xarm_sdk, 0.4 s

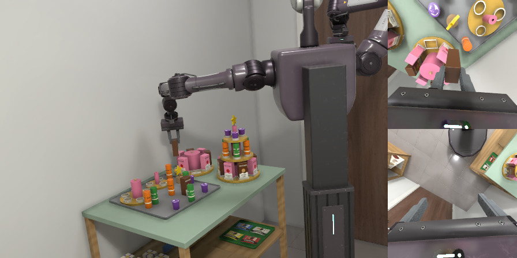R 375 -236 522, 0 0 -100, 0 100 0, 110. L 440 594 201, 21 -1 -98, 2 100 0, 29. Base. Camera -1534 467 730, 97 1 -23, -1 -99 -10
right.set_servo_cartesian([375.3, -236.4, 521.7, -179.9, -0.1, 180.0])
right.set_gripper_position(850)
left.set_servo_cartesian([440.5, 594.5, 201.5, -179.9, 12.3, 178.6])
left.set_gripper_position(224)
base.move(0.0, 0.0, 0.0)

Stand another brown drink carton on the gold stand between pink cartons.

right.set_servo_cartesian([375.4, -236.5, 521.6, -179.9, -0.1, 179.9])
left.set_servo_cartesian([516.9, 597.2, 186.2, -180.1, 12.2, 185.9])
left.set_gripper_position(199)
